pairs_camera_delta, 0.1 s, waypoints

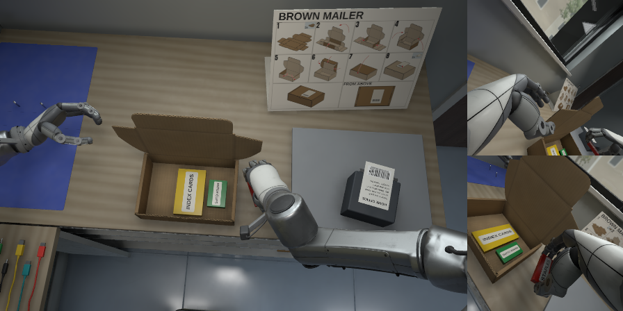R 55 89 909, -1 32 95, -30 -90 31, 59, tips 12 13 134, 25 87 135, 7 88 135, -11 88 132. L -344 -65 901, 96 26 6, -22 92 -32, 42, tips 14 -22 134, 25 -80 135, 6 -80 135, -11 -80 131. Base. Camera 1882, 0 -33 -94

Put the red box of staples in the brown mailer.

R: position x=-104 y=-9 z=+3 rotation rx=-0.6 ry=+3.2 rz=+8.0 grip=-14 thumb thumb_x=+0 thumb_y=+23 thumb_z=-3 index index_x=-1 index_y=-13 index_z=-2 middle middle_x=+0 middle_y=-8 middle_z=-1 ring ring_x=+0 ring_y=-3 ring_z=+0 | L: position x=-1 y=+0 z=+1 rotation rx=+0.0 ry=+0.1 rz=+0.4 grip=-1 thumb thumb_x=+0 thumb_y=+0 thumb_z=+0 index index_x=+0 index_y=+0 index_z=+0 middle middle_x=+0 middle_y=+0 middle_z=-1 ring ring_x=+0 ring_y=+0 ring_z=+0 | base forward=+0 left=+0 turn_left=+0.0
